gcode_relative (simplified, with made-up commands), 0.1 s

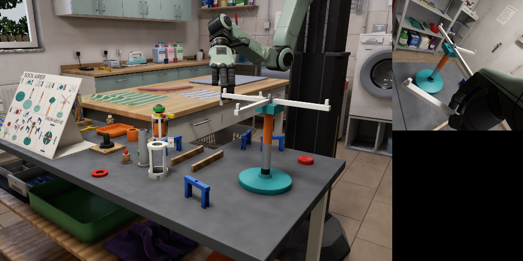R 606 26 220, 5 5 -100, 73 68 7, 6, tips 19 43 148, 32 68 150, 9 69 149, -13 51 67. Base. Camera 1409 692 402, -67 -68 -28, -71 70 0

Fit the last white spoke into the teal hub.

G91 G1 X-4.5 Y19.9 Z9.4 A0.3 B0.1 C4.1 S0.0
